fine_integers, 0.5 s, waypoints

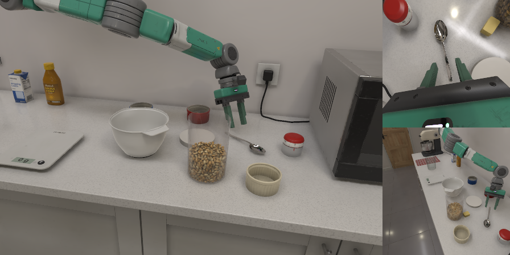R 667 54 64, 30 -31 -90, -71 -70 0, 44. Base. Camera 664 -839 471, -15 89 -44, 98 18 3
66733,5408,6351,26831,-11250,5997,4382,0,0,0

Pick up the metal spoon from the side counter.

66902,5599,3392,26762,-11378,6000,2982,-7,-1,0
